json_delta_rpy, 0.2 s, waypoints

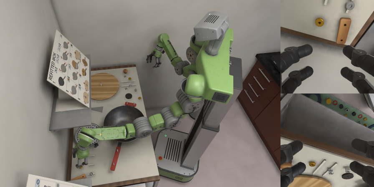R 416 -404 128, 23 32 -92, -82 58 0, 66, tips 18 -41 142, 18 41 143, -18 41 142, -18 -41 143. L 610 574 176, 27 25 -93, -69 73 -1, 42, tips 18 29 147, 18 -29 146, -18 -29 147, -18 29 147. Base. Camera 170 883 1327, 16 -61 -78, -96 -29 2

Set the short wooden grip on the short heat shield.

{"right": {"position": {"x": 0.1, "y": 0.1, "z": 0.0}, "rotation": {"roll": 0.0, "pitch": 0.1, "yaw": 0.0}, "grip": 0.53, "thumb": {"thumb_x": 0.0, "thumb_y": 0.0, "thumb_z": -0.1}, "index": {"index_x": 0.0, "index_y": -0.1, "index_z": 0.1}, "middle": {"middle_x": 0.0, "middle_y": 0.2, "middle_z": 0.8}, "ring": {"ring_x": 0.0, "ring_y": 0.4, "ring_z": -0.4}}, "left": {"position": {"x": 7.5, "y": 4.1, "z": 2.7}, "rotation": {"roll": 1.1, "pitch": -0.5, "yaw": -2.2}, "grip": 0.34, "thumb": {"thumb_x": 0.0, "thumb_y": -0.1, "thumb_z": 0.0}, "index": {"index_x": 0.0, "index_y": -0.4, "index_z": 0.1}, "middle": {"middle_x": 0.0, "middle_y": -0.3, "middle_z": 0.1}, "ring": {"ring_x": 0.0, "ring_y": 0.4, "ring_z": 0.1}}, "base": {"forward": -0.1, "left": -0.1, "turn_left": 0.0}}
